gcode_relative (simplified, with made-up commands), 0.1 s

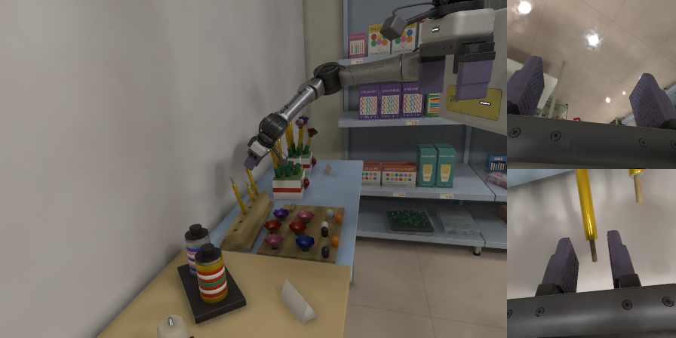R 672 -312 186, 53 -29 -80, 44 90 -4, 34. L 342 327 466, 0 0 -100, 0 -100 0, 94. Base. Camera 644 832 525, 2 -95 -30, -100 1 -9

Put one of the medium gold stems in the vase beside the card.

T1 G91 G1 X1.3 Y-0.9 Z-8.7
